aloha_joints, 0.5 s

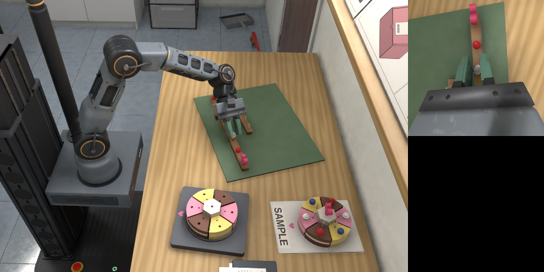R joints -22 21 100 -49 68 -66, 529 46 65, 26 -65 -71, -93 -36 0, 18. Torso joints 283. Base. Camera 467 -886 1002, -3 70 -72, 100 4 0
[-0.380, 0.372, 1.752, -0.854, 1.187, -1.155, 0.19, 0.283, 0.000, 0.000, 0.000]

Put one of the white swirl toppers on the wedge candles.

[-0.183, 0.283, 1.768, -0.860, 1.179, -1.241, 0.17, 0.283, 0.000, 0.000, 0.000]
